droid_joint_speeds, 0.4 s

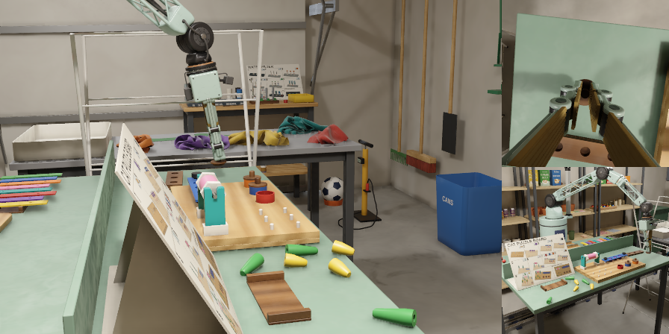R joints -19 61 68 -4 41 -156, 1017 318 83, 17 0 -99, -4 -100 -1, 13. Torso joints 229. Base. Camera 782 -1412 396, 18 96 -20, 98 -19 -2

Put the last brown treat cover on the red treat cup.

[0.23, -0.13, 0.27, 0.00, -0.15, -0.01, 1.00, 0.000, 0.000, 0.000, 0.000]
